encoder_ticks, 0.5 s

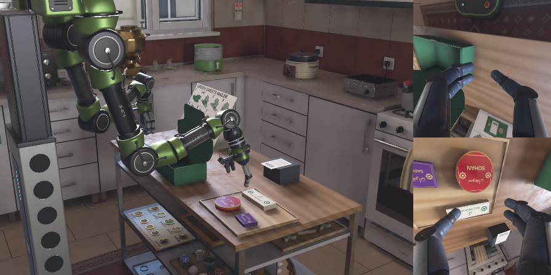R joints 2 9 101 -21 -95 -96, 548 -226 936, 21 33 -92, -11 94 31, 78, tips 0 -48 146, 12 47 147, -12 47 147. L joints 28 11 102 -17 -105 -122, 450 408 953, 2 -38 -93, -3 93 -38, 30, tips 0 25 145, 12 -23 146, -12 -23 146. Torso joints 699. Base. Camera -355 -1589 1631, 47 83 -32, 87 -49 0
2066,2146,3196,1813,968,957,78,0,-48,146,12,47,147,-12,47,147,2369,2168,3212,1859,858,660,30,0,25,145,12,-23,146,-12,-23,146,699,0,0,2048

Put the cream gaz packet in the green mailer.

2059,2190,3101,1816,1127,712,78,0,-48,146,12,47,147,-12,47,147,2369,2167,3212,1859,858,660,30,0,24,145,12,-23,146,-12,-22,146,699,0,0,2048
